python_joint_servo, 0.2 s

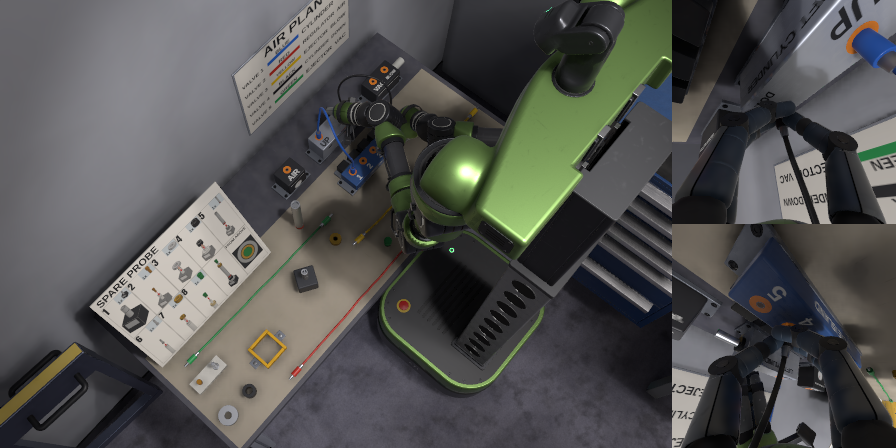R joints -31 -20 100 121 44 108, 442 -82 64, 48 27 -84, -76 60 -24, 0, tips 0 -9 143, 12 -4 140, -12 15 148. L joints -37 7 79 123 54 104, 575 -38 92, 47 -22 -85, 76 60 26, 0, tips 0 6 142, 12 3 141, -12 -16 147. Torso joints 737. Base. Camera -107 697 1862, 25 -25 -94, -75 -66 -2
right.servo_j([-0.545, -0.354, 1.741, 2.111, 0.774, 1.893])
right.gripper.move(0.000)
right.move_thumb(0.000, -0.009, 0.143)
right.move_index(0.012, -0.004, 0.140)
right.move_middle(-0.012, 0.015, 0.148)
left.servo_j([-0.641, 0.115, 1.371, 2.145, 0.938, 1.823])
left.gripper.move(0.000)
left.move_thumb(0.000, 0.006, 0.142)
left.move_index(0.012, 0.003, 0.141)
left.move_middle(-0.012, -0.016, 0.147)
torso.move(0.737)
base.move(0.000, 0.000, 0.000)

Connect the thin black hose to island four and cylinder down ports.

right.servo_j([-0.546, -0.353, 1.739, 2.109, 0.775, 1.893])
right.gripper.move(0.005)
right.move_thumb(0.000, -0.013, 0.143)
right.move_index(0.012, 0.001, 0.141)
right.move_middle(-0.012, 0.018, 0.148)
left.servo_j([-0.640, 0.117, 1.368, 2.143, 0.937, 1.824])
left.gripper.move(0.003)
left.move_thumb(0.000, 0.011, 0.142)
left.move_index(0.012, -0.002, 0.142)
left.move_middle(-0.012, -0.019, 0.147)
